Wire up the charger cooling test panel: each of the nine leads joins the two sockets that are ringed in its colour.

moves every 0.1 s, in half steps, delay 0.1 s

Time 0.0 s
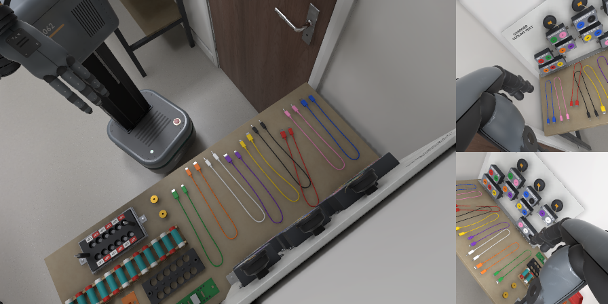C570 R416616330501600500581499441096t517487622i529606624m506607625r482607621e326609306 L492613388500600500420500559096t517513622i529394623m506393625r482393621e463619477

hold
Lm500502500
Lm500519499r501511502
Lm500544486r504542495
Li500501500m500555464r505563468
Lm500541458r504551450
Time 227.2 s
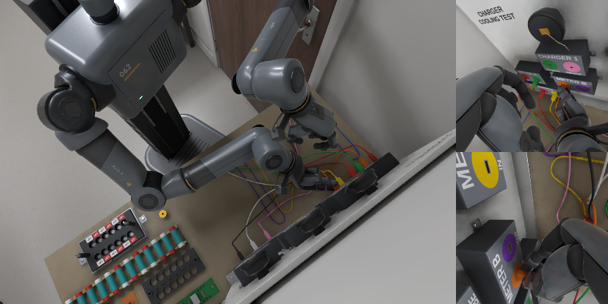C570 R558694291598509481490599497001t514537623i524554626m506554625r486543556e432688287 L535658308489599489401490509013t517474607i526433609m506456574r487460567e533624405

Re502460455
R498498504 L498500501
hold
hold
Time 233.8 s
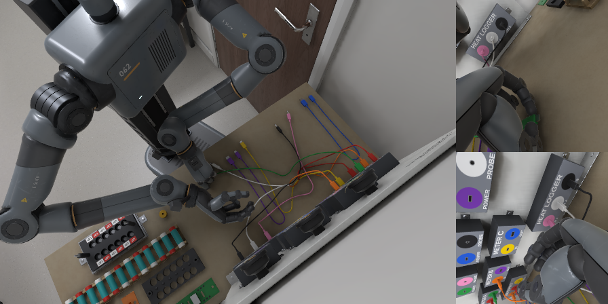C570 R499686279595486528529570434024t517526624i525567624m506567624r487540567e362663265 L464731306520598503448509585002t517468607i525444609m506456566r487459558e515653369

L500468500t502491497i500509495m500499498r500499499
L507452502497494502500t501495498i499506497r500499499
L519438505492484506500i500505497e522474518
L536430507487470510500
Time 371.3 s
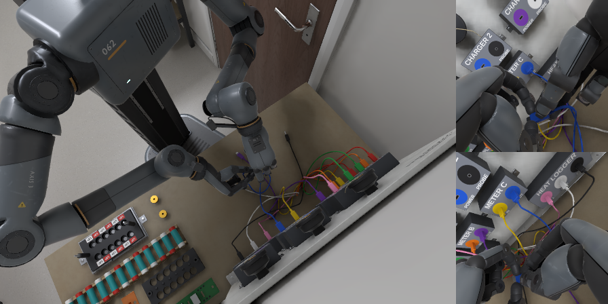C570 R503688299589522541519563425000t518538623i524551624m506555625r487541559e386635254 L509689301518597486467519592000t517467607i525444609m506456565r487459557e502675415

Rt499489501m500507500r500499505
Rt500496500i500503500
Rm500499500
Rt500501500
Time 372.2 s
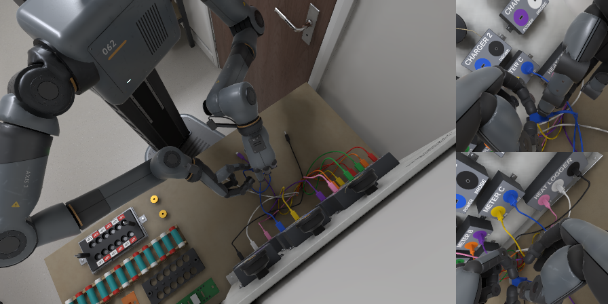C570 R499687297589522541519563425025t517526624i525568624m506567625r487540566e383633254 L509689301518597486467519592000t516467607i525445609m506455564r487458557e502675415

R485496494
hold
hold
hold
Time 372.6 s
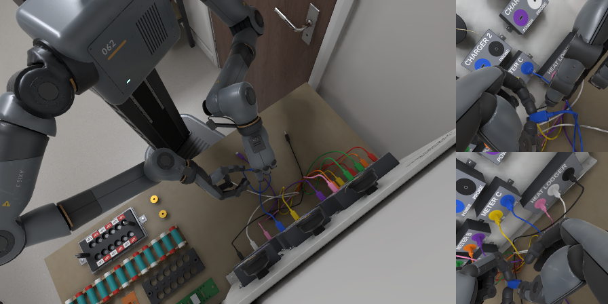C570 R497686296589522541519563425025t517526624i525568624m506567625r487540566e380630254 L509689301518597486467519592000t516467607i525445609m506455564r487458557e502675415

hold
R502500499504498502500
R504500499510494503500
R508502497517488505500
R509504495523484507500
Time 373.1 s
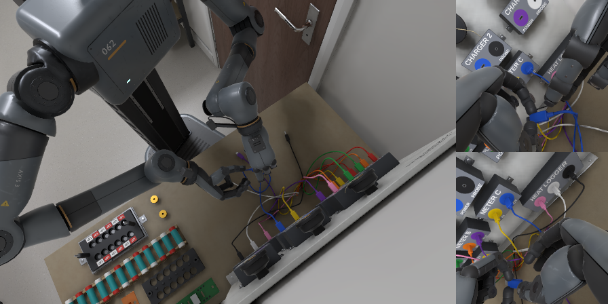C570 R497686296588521543520565427025t517526624i525568624m506567625r487540566e379629254 L509689301518597486467519592000t516467607i525445609m506455564r487458557e502675415

R510504497529482508500
R510504497532482508500
R512504496532480508500
R513506497530480509500
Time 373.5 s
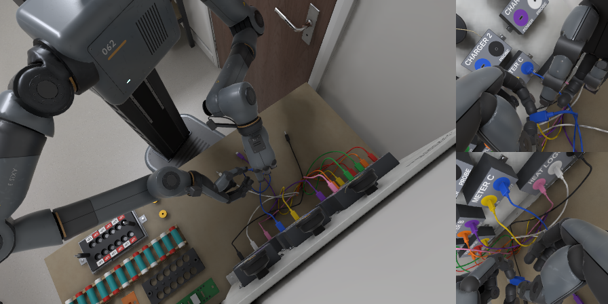C570 R499687296580515558525580445025t517526624i525568624m506567625r487540566e380625254 L509689301519597486467519592000t516467607i525445609m506455564r487458557e502675415

R512506503523484507500
R515504509517490505500
R515504516508494504500
R513504520
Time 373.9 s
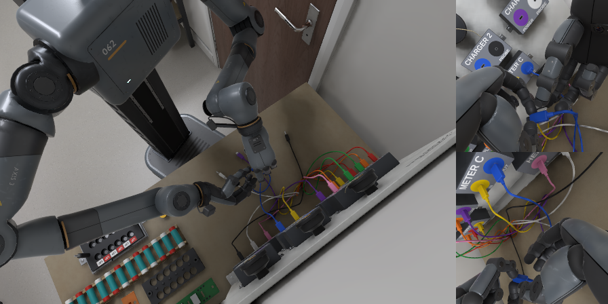C570 R502688297572507569526590464025t517526624i525568624m506567625r487540566e385622252 L509689301518597486467519592000t516467607i525445609m506455564r487458557e502675415

R510502515
R505502509
hold
R501500502
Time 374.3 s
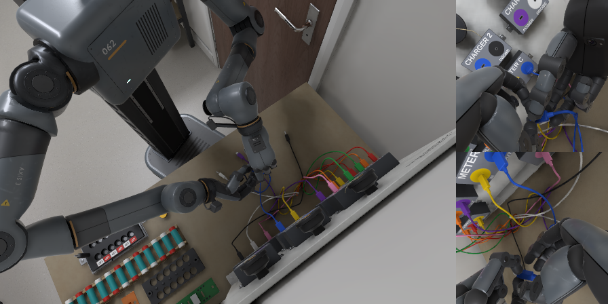C570 R504689300571507570525590465025t517526624i525568624m506567625r487540566e388622252 L509689301518597486467519592000t516467607i525445609m506455564r487458557e502675415

hold
hold
Rt500503500i500499500m500497500
Rt500505500i500497500m500495500
Rm500495500
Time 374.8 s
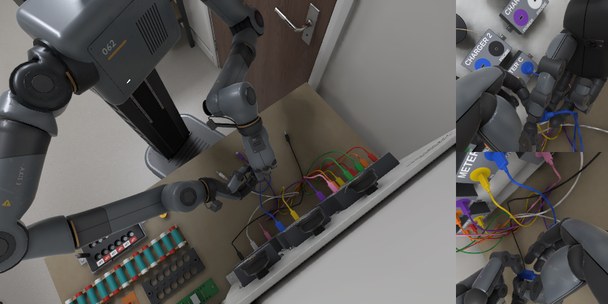C570 R504689301571508570525590465022t517527624i525567624m506566625r487540566e388622251 L509689301518597486467519592000t516467607i525445609m506455564r487458557e502675415

Rt500504500i500497500m500495500
Rt500504500i500497500m500495500
Rt500504500i500497500m500495500
Rt500504500i500497500m500495500 Lt504490495i499510495r500499499
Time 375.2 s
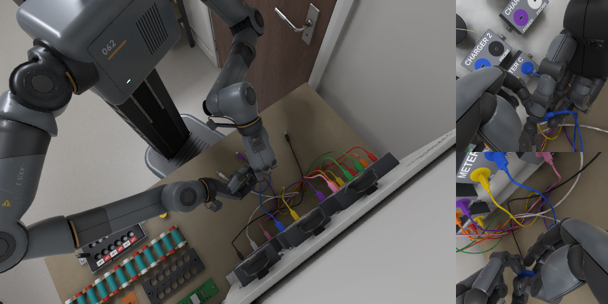C570 R504689301571508570525590465012t517533624i525563624m506559625r487540566e388622251 L509689301518597486467519592000t516467607i525445609m506455564r487458557e502675415

Rt500504500i500497500m500495500
Rt500505500i500497501m500495500
Rt500499500i500496501m500500499
Ri500495500
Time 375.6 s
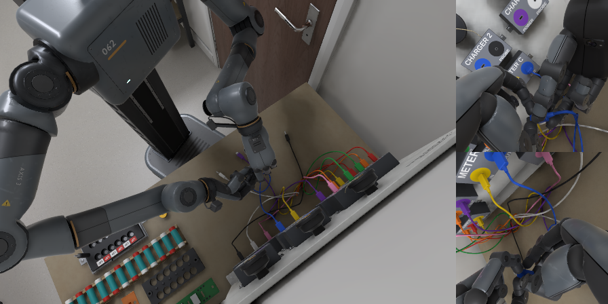C570 R504689300571508570525590465006t517535624i525560625m506556626r487540566e388622251 L509689301518597486467519592000t516467607i525444609m506455564r486457556e502675415

Ri499493499
Rt501509497i500495498m500496498
Rt503526490i499488495m500489495r500501498
Rt505538481i499481491m500483491r500500497
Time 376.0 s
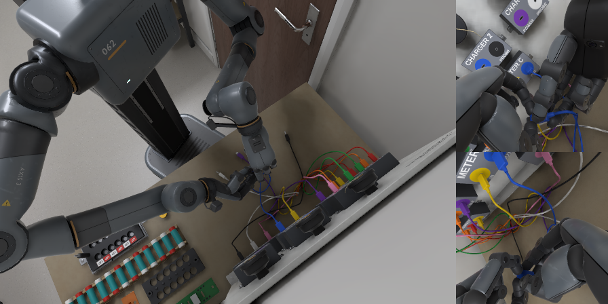C570 R504689300571508570525590465004t517535623i524557625m506555624r487540566e388622251 L509689301518597486467519592000t516467607i525445609m506455564r486457556e502675415

Rt506541477i498478489m500481489r500500497
Rr500500497
Rt507539478r500500497
Rr500500497
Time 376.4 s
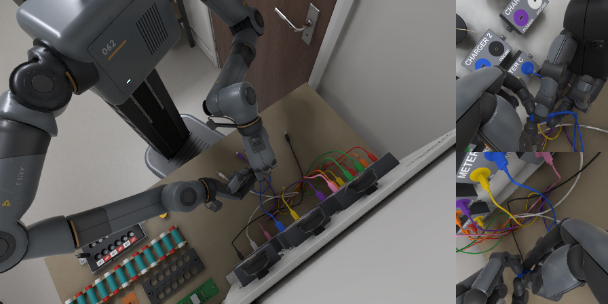C570 R504689301571508570525590465001t516538623i524557625m506555624r487540562e388622251 L509689301519597486467519592001t517467607i525445609m506455564r486457556e502675415

Rm500480488r500500497
hold
Rr500501498
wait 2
Rt507538478r500501498 Lt502495498i500505497
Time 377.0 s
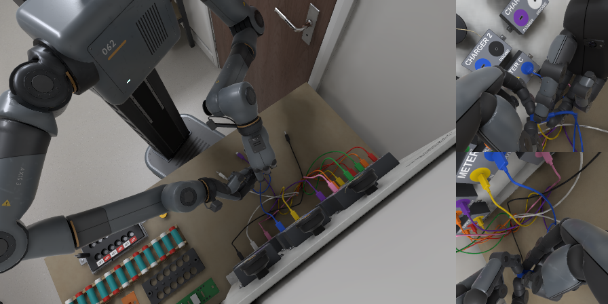C570 R504689300571508570525590465001t516538623i524557625m506555624r487541558e388622251 L509689301519597486467519592001t517467607i525445609m506455564r486457556e502675415

Lt499500500i500501500
Lt500501500i500499500
Lt500501500i500498500
Lt500502500i500497500
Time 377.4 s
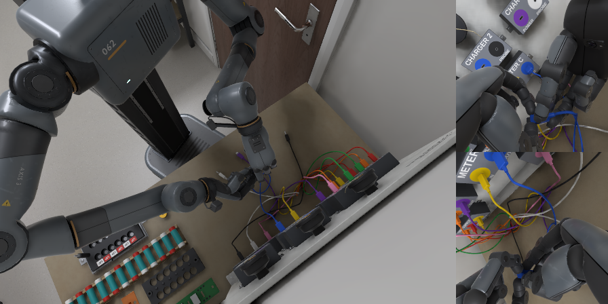C570 R504689300571508570525590465001t516538623i524557625m506555624r487542556e388622251 L509689301518597486467519592003t516469607i525444609m506455564r486457556e502675415

Lt500503499i500497500
Lt501509501i501488500m500501504r500502504
Lt501506500i501487500m500500506r500503506
Lt501502500i501488500m500500506r500502508
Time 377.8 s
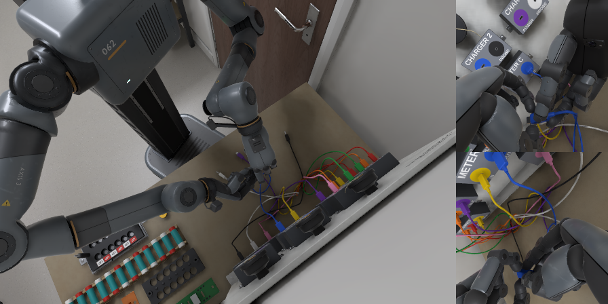C570 R504689300571508570525590465001t516538623i524556625m506555624r487542556e388622251 L509689301518597486467519592012t517475607i525436609m506456566r487458558e502675415

Li500498500m500500506
L500498500t500498500i500502500m500501505r500500504
L498496501i500504500
L497484502m500500502r500500502
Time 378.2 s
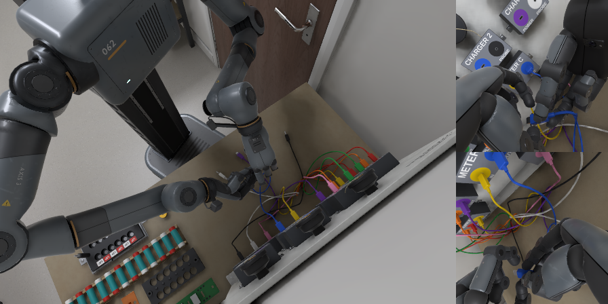C570 R504689301571508570525590465001t516538623i524556625m506555624r487542556e388622251 L509689301518597486467519592014t517474607i526432609m506456573r487460565e502675415

L494468505
L494462505
L494468505
L495480504
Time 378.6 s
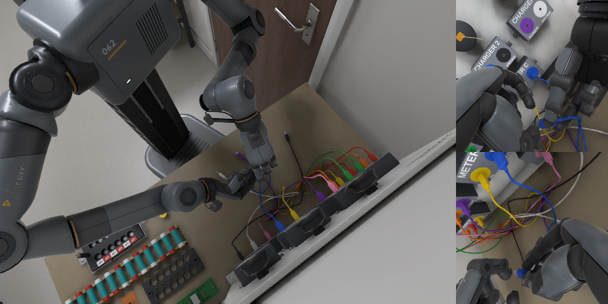C570 R504689301571508570525590465001t516538623i524556625m506555624r487542556e388622251 L508682302519597486467519592012t517474607i526433609m506456575r487460567e503674414

L498490501
hold
L500500500
hold
R502498496503506500500 L502504506498494501500i500501500
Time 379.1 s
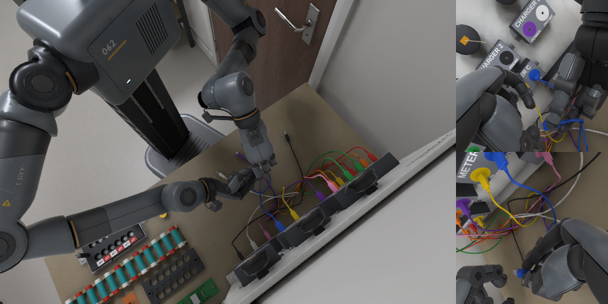C570 R504689301571508570525590465001t516538623i524556625m506555624r487542556e388622251 L508681302518597486467519592012t517474607i526433609m506456575r487460567e503674413

R507496487507516502500 L511512517498484504500t501497499i500504499m500500498r500500498
R517492476511532504500 L522524534499468508500t500499500i500501500m500501500r500500499
R529486462517550509500 L533536555497450512500t500501501i500499501m500500501r500500501
R536480456521562511500t508538479m500479487r500501500 L541544567497438515500i500498501r500500501e456526538
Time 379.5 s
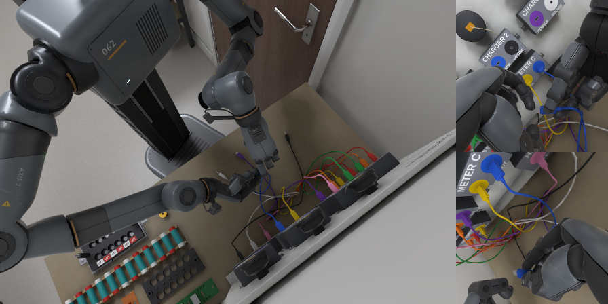C570 R507688297579506561520592466001t516538623i524556625m506555624r487542556e387625252 L510683306517598488454519587010t517472607i526436608m506456574r487460565e500676416

R545468457524568511500 L546550574495430517500t500501500e453524534
R550456463524568511500 L547552575495426517500
R553446471521564511500e560512498 L545556576494426515500
R551444475520558509500 L542558576493424513500
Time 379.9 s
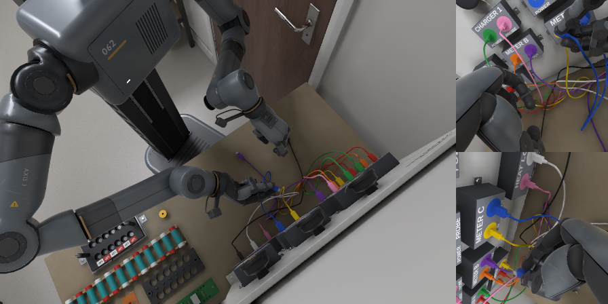C570 R516681286598506518498598479001t517538623i524557625m506555624r486543556e393628252 L519694321509599491416513553012t517473607i526434609m506456575r487460567e490682424

R547452476517548509500 L538560574493424511500
R539466475511532507500 L536562574492424509500
R527484479505514503500 L535560570491426507500e453514502
R513494484 L529560559492434506500e462510497
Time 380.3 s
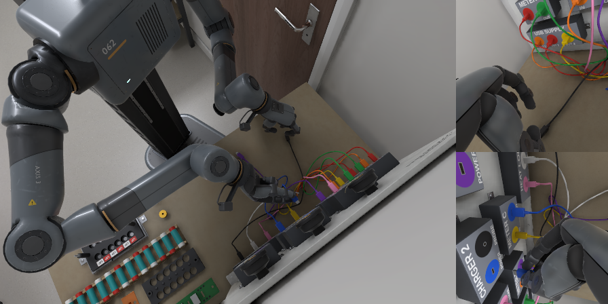C570 R526671280598512485487599495001t517538623i524556625m506555624r486543556e405628252 L528707338505599488400505499012t517473607i526434609m506456575r487460567e477686427

R504498492500502500500 L520558545495450504500e471506495
R500500497 L512550528497470502500
L506538513498486501500
L501522504
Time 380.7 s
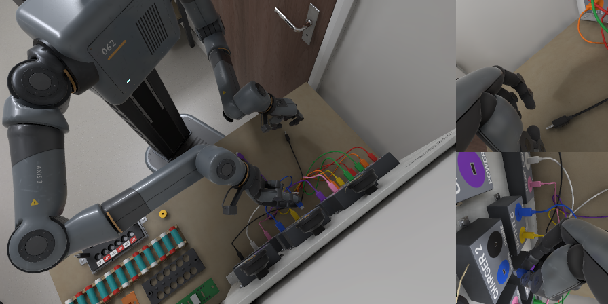C570 R528671277598513483486599496001t517538623i524556625m506555624r486543556e407628252 L533719348506599485408500462012t517473607i526434609m506456575r487460567e470687427

L500508500
hold
hold
R503500495499498498500 L502508493
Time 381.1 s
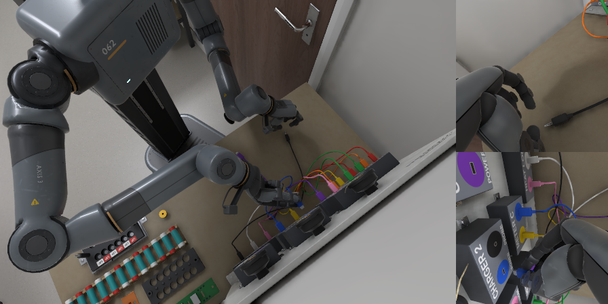C570 R528671277598513483486599496001t517538623i524556625m506555624r486543556e407628252 L533722348506599485408500460012t517473607i526434609m506456575r487460567e469687427

R507500489498498497500 L505518483500502500500
R507500487498498497500 L506526475
R510498487t506537479 L505532473500502500500
R509498485498500501500 L504532482500502500500
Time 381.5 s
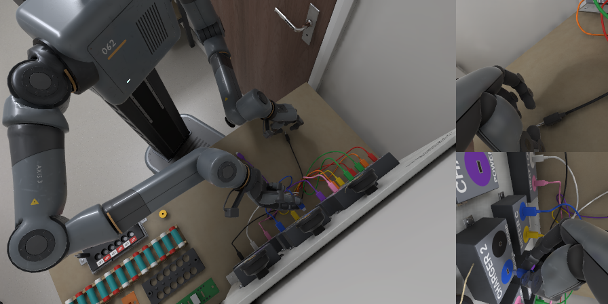C570 R529671276598511484488599494001t517538623i524556625m506555624r486543556e407628252 L534725345506599486408500461012t517473607i526434609m506456575r487460567e470688424

R508496488497500505500 L502526493
R507494489492500512500 L502518499
R507494489487500516500 L500512500
R508494488487500516500
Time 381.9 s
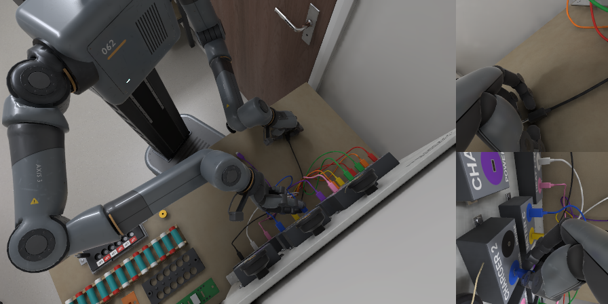C570 R531670274598515484483598491001t516538623i524557625m506555624r486543556e409626252 L535731343506599486408500462012t517473607i526434609m506456575r487460567e471688422

R508496488490502513500
R508496488
R507496489497502502500 Lt500501501
hold
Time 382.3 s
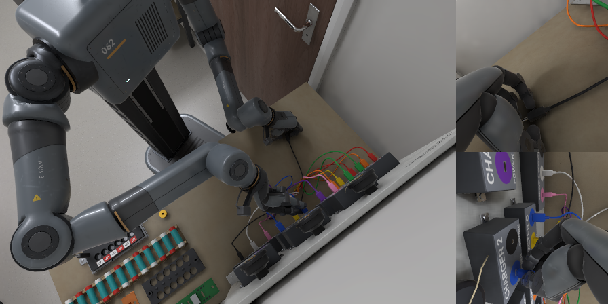C570 R531670273596523483475596485001t516538623i524557625m506555624r486543556e413624252 L535732343506599485408500462012t517473607i526434609m506456575r487460567e471688422

hold
R512498483504502492500t508541476i498476488m500477485
R515498478509502485500t509543473i498474487m500476484
R518496471507502487500t509545470i498474486m500477486 Lt499501501
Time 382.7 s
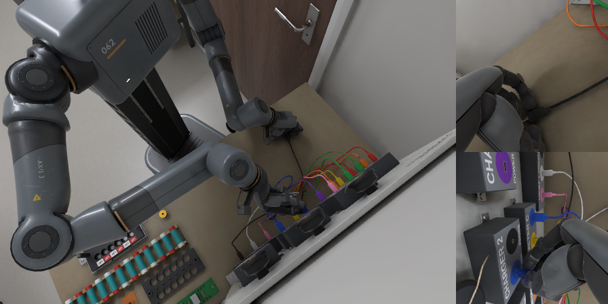C570 R531670273596522483476596486001t516538623i524557625m506555624r486543556e412624252 L534732343506599485408500462012t518473607i526434609m506456575r487460567e471688422

R521494468504502492500
R515498480501500494500
R505498491
R503500500
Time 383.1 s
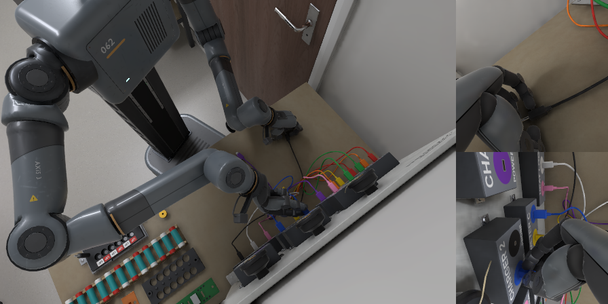C570 R531670272597517484482598490001t515539622i524557625m506555624r486543556e410625252 L534731343506599485408500462012t517474608i526434609m506456575r487460567e471688423

R498502507
R496502508
hold
Lt501501501
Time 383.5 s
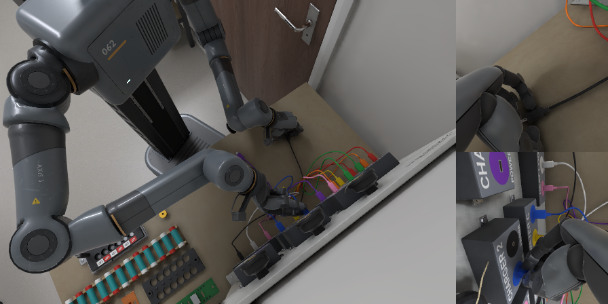C570 R531670273597515483483598490001t516539623i524557625m506555624r486543556e410626252 L535731342506599485408500462012t516474607i526434609m506456575r487460567e471688422

hold
Rt506536480i498480490m500482489 Lt501498501i500503500
Rt502513495i499493497m500493497 Lt501495500i500505500
Rt500499500i500501500m500501500 Li500505500
R498500504t500499500i500501500 Li499505500
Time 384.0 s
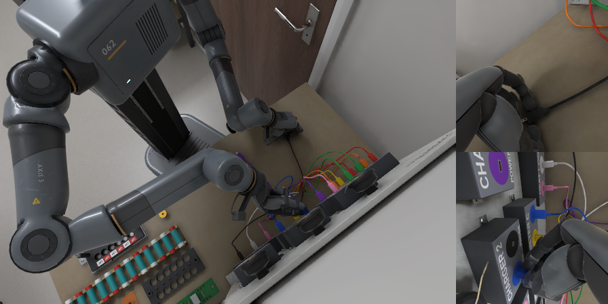C570 R531671273597515483483598490001t516538623i524557625m506555624r486543556e410626252 L535731342506599485408500462009t517472607i525437609m506456575r487460567e471688422

R498500501500500500500t499499500i500502500m500502500 Li499505500
R497500500t499499500i500502500m500502500 Li500505500
R492498499t500495500i500505500m500506500r500499502 Lt500498501i500505500
R477496503t501490500i501508500m500509500r500499505 Lt500501500i500501499
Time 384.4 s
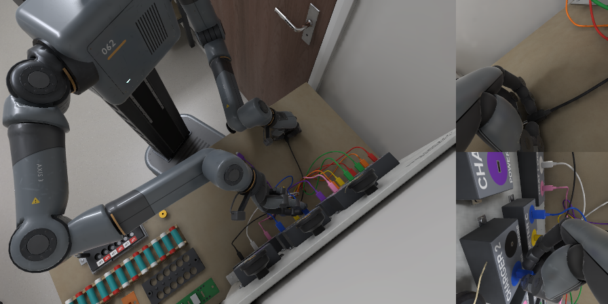C570 R531671273597515483483598490007t516535623i525560625m506558625r486543556e409626252 L535732343506599485408500462003t518469607i525443609m506456575r487460567e471688422

R462494507t501492500r500499505 L500502500t500497499i500503498m500500498r500500499
R452492507r500499505 L500498500t501493497i500506496m500500497r500500497
R446492509i500501500r500499505 L500490500t501490496i499509495m500500497
R450496517502494499500r500499504 L500476500m500500497r500500497
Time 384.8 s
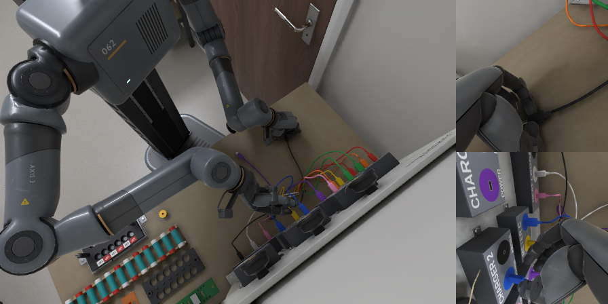C570 R523669274597515483483598490023t517527623i525567625m506567625r487542562e403624251 L535732343506599486408500462001t517468607i525444608m506456573r487460565e471688422

R458506528506486495500r500499503 L500464500500502500500t501490497i499510495m500500497r500500497e508498504
R474520541513474490500 L499456496500506500500t501493498i499507497m500500497r500500497
R486534550517464486500 L500454490501514502500t501496499i499505498m500500497r500500497
R493536549517462486500 L497454480504530505500m500500497r500500497
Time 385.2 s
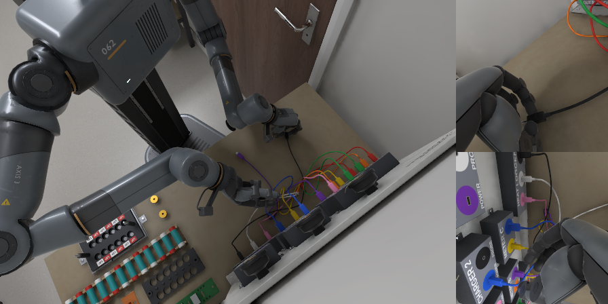C570 R515671280599512494488599493024t517526623i525567625m506567625r487540566e393623251 L534725342506599485407500464000t516467607i525445609m506456570r487460561e472687423

R492530545516466488500 L495458468506544508500m500500497
R485526542513470484500 L493460459507556509500m500500497r500499498
R478526543512470483500 L492462455509564511500e552486497
R474526541512470483500 L491460453509566511500m500499498r500499499e556482494
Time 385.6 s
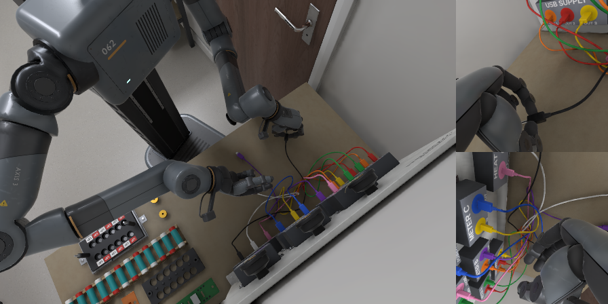C570 R512677291598501520499600503024t517526623i525567625m506567625r487540566e387626252 L533715336497599489400496494001t517467607i525445609m506456566r487459558e478686423

R476526537510472484500 L491462453507564512500t502494498i500506496m500499498r500499499e554482488
R481518528507480489500 L491462453506562511500t502493497i499507495r500499499
R490510516505490493500 L492462455506564511500t502492497i499508495r500499499
L492462461503562508500t502491496i499509494
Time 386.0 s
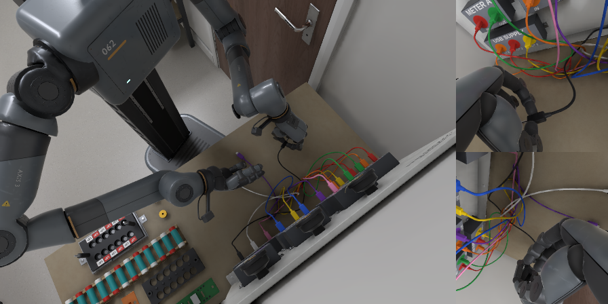C570 R507682300592488538508599511024t517526623i525567625m506567625r487540566e382631254 L530707326486599500409488541001t517467607i525445609m506455563r487458557e490682420

R500502503500498500500 L488464466501560504500t502490496i499510494
L488462472498560504500
L490462475497558502500
L489462476494558502500
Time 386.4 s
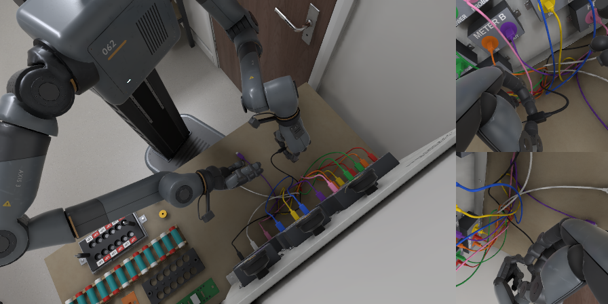C570 R507682301591487540509599512024t517526623i525567625m506567625r487540566e381632254 L528699319484598509438483577001t517467607i525445609m506455563r486457556e499677416

L486464476493558501500t502492497i499509495
L487462474493560501500t502491496i499510494
L487462474494560502500i499509495
L487464477494556502500i499510494
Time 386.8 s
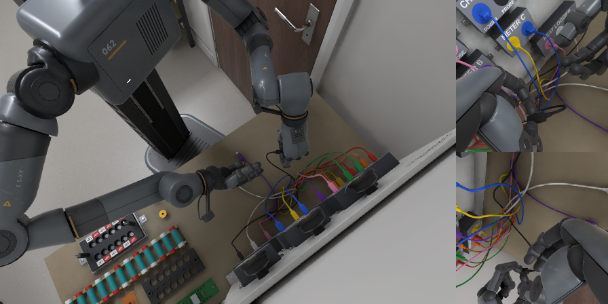C570 R507682301591487540509599512024t517526623i525567625m506567625r487540566e381632254 L525691313489599511478487597001t517467607i525445609m506455563r486457556e506672413

L489468480496550501500t502490496
L493476485496538501500t503490496
L495486491497524502500
L498494497t502492496i499509494
